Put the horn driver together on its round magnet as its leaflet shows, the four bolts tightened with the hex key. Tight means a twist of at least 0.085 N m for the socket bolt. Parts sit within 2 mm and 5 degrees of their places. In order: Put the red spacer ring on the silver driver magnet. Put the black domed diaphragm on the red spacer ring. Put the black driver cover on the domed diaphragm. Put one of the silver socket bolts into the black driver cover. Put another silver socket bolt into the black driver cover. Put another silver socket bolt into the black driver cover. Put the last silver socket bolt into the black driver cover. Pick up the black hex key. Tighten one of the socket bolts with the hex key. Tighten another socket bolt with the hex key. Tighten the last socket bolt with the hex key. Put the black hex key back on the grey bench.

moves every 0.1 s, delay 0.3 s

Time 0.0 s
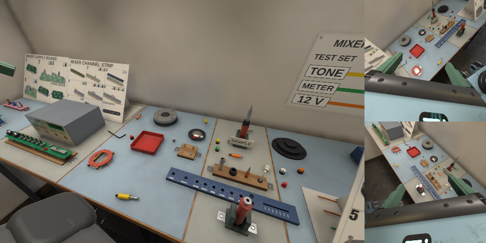C536 R548525274461562569572473564110e623545220 L429527303563563546527538412110e356549240 E531535

hold
E491500
E469499
E437497
E404495
E377494
E361494
E358494
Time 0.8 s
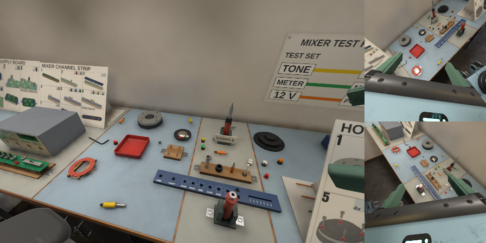C535 R539525281451562562560473575110e622546240 L418527290555563556541538417110e356549217 E522534

E368494
E390495
E422496
hold
hold
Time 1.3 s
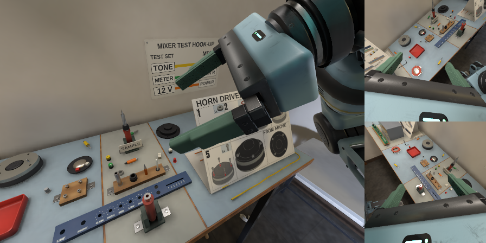C534 R499526294423562518501473596110e590546312 L398528226509563577583538460110e394550130 E484533

hold
hold
hold
hold
hold
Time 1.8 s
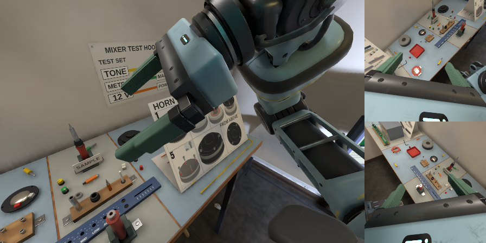C533 R481526291421562497475473593110e564547332 L402528198488563577591538484110e424550105 E468532

E504501
E523503
E553505
E587508
E616511
E635513
E642514
E635513
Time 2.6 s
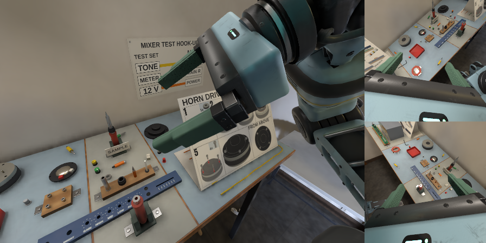C534 R497526294423562516499473596110e588546314 L398528223507563578584538462110e397549127 E482533

E616511
E585508
E550505
hold
hold
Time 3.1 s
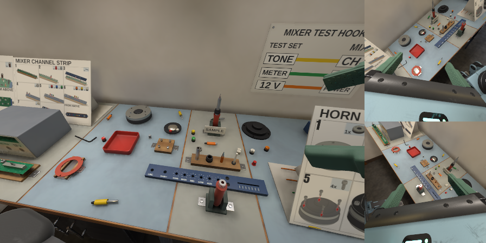C538 R541524280452562563562473574110e623545237 L419526292556563554539538416110e356548221 E523537

hold
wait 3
R500499500 L500499500
R500494499e499495500 L500495499e502487486
R499487499e499487499 L499487499e503473474
R499479498501500500500e498481499 L499479498501500500500e504465475
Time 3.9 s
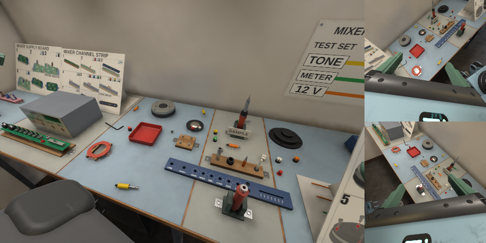C539 R547524275460562568571473565110e623544222 L428526302562563547528538412110e356548238 E530538

R500476499e497479499 L499477499e503467481
R500480500e498481498 L500481500e501473487
R500483500500500499500e498483497 L500483500500500499500e500476490
R500481500e498480495 L500481500e500473490
R499479500e498479494 L499479500e500471491
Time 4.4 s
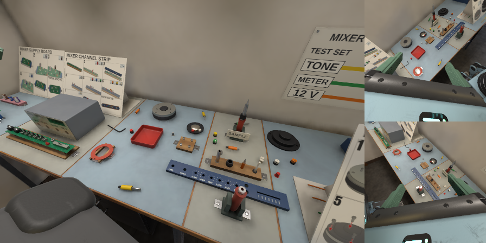C539 R547521276460561569571472565110e623543223 L428523303562562548528539412110e358540231 E530538

R500480500e498481494 L500480500e499472492
R501480500e498481493 L500480500e499471492
R501483501e498483492 L500482501e499470491
R501490502499500501500e499487490 L501488502500500501500e498471491
R501498502e500496492 L502496502499500501500e499479493
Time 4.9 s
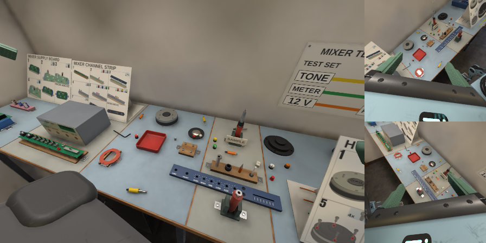C539 R549523280461561569570472565110e624544225 L431525307563562547528539412110e361537230 E530538

R501502502 L501501501
R501502501
L499499500
hold
L500499500502501501500
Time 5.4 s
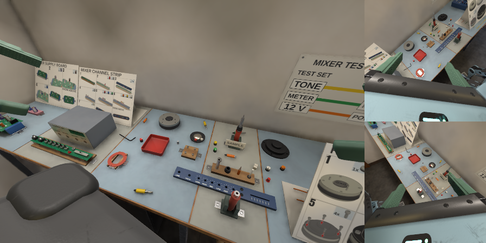C539 R553528285460562568571473566110e626549225 L434530312562563547528538412110e363534231 E530538

L500500500513513509500e489527528
L501500500525526519500e485541549
L500500501531531524500
L500499501532532525500
L501499499532532525500e498518531
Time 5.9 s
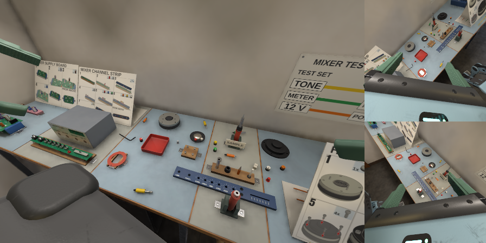C539 R553528285460561568571473565110e626548226 L433529312562563547524542412110e361539235 E530538

L501500499532533525500
L500500500532533525500
L500500500532533524500
L500500500532533524500
L500500500531532524500
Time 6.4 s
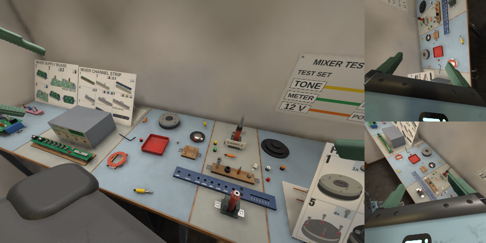C539 R553528285460561568571473565110e626548226 L434529312562563547447578466110e358552255 E530538

L500500500531531524500
L500500500532532524500
L500500500533533525500
L500500500533533525500
L500500500532533524500e503504514
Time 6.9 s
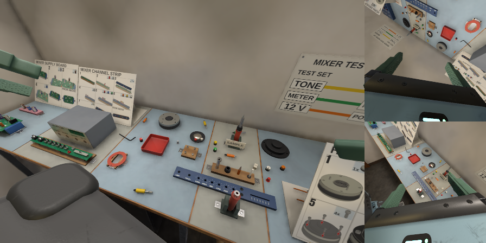C539 R553528285460561568571473565110e626548225 L434529312562563547423540549110e359557264 E530538

L500500500531532524494
L500504502521522519500
L500509505507510513500
L500515509500504511500
L500521513498503513500
